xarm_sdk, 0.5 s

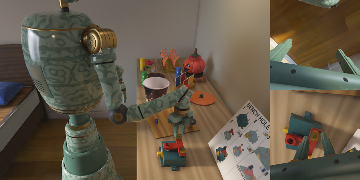R 227 -527 112, 0 0 -100, 96 -27 0, 30. L 346 40 31, 0 0 -100, 0 100 0, 110. Base. Camera -468 -922 773, 63 62 -48, 69 -72 -3
right.set_servo_cartesian([226.8, -527.5, 111.9, -179.9, -0.1, 74.3])
right.set_gripper_position(233)
left.set_servo_cartesian([345.9, 40.4, 30.9, 180.0, 0.0, 180.0])
left.set_gripper_position(850)
base.move(0.0, 0.0, 0.0)

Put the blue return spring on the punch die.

right.set_servo_cartesian([270.4, -431.1, 116.8, -179.9, 0.0, 79.5])
left.set_servo_cartesian([345.9, 40.5, 30.9, 180.0, 0.0, 180.0])
